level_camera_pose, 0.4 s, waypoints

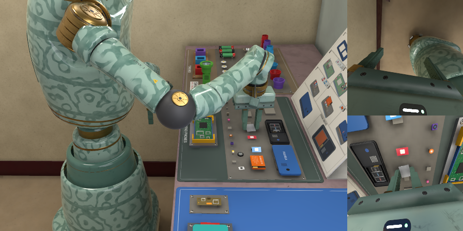R 207 612 958, 0 100 7, -100 0 -4, 26. L -129 863 1463, -1 100 -1, -3 -1 -100, 110. Base. Camera 1433, -2 51 86, 100 4 0
R552653490500600507400500496026 L468716616499600499497499400110 B500500500

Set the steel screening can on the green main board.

R552652489500600507400500496022
